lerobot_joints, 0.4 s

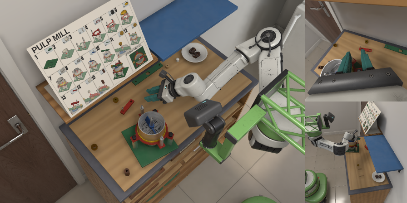R joints 56 106 -110 142 23 -43 -91, 805 139 243, 65 47 -60, 58 -82 -1, 30. Torso joints 399. Base. Camera 259 621 1359, 39 -36 -85, -67 -74 0
{"j1.pos": 55.7, "j2.pos": 106.2, "j3.pos": -110.3, "j4.pos": 141.8, "j5.pos": 22.8, "j6.pos": -42.9, "j7.pos": -90.8, "grip.pos": 32, "t1.pos": 398.7, "forward.pos": 0.0, "left.pos": 0.0, "turn_left.pos": 0.0}

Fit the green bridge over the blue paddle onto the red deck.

{"j1.pos": 48.3, "j2.pos": 97.7, "j3.pos": -117.1, "j4.pos": 132.0, "j5.pos": 24.3, "j6.pos": -62.2, "j7.pos": -78.6, "grip.pos": 43, "t1.pos": 398.7, "forward.pos": 0.0, "left.pos": -0.1, "turn_left.pos": 0.0}
